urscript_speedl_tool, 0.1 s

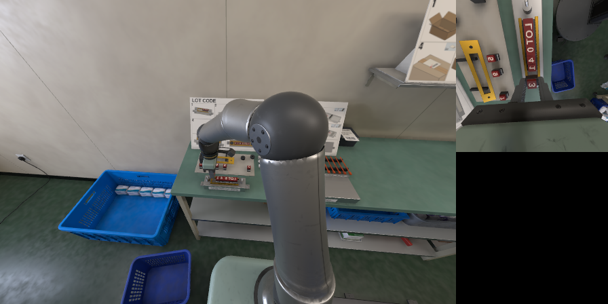R -71 557 428, 0 100 0, -7 0 -100, 25. Camera 652, 0 70 71, 100 0 0

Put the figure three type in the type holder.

speedl(in_tool([0.001, 0.000, 0.019, -0.02, -0.02, 0.02]), a=5)
rq_move(253)
